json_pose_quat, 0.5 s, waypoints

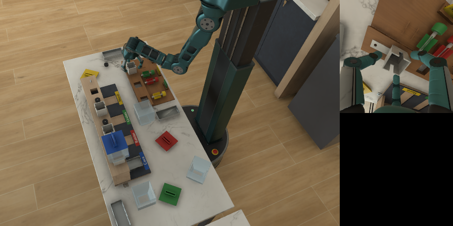R 361 -295 71, 0 0 -100, -1 100 0, 75, tips 0 -46 153, 40 23 153, -40 23 153. Base. Camera 667 850 1347, -26 -49 -83, -92 38 6
{"arm": {"position": [0.361, -0.295, 0.071], "rotation": [0.001, 0.007, -1.000, 0.001], "gripper": 0.075, "thumb": [0.000, -0.046, 0.153], "index": [0.040, 0.023, 0.153], "middle": [-0.040, 0.023, 0.153]}, "base": [0.000, 0.000, 0.000]}

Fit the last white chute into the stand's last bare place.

{"arm": {"position": [0.361, -0.295, 0.065], "gripper": 0.066, "thumb": [0.000, -0.041, 0.153], "index": [0.035, 0.020, 0.153], "middle": [-0.036, 0.020, 0.153]}}
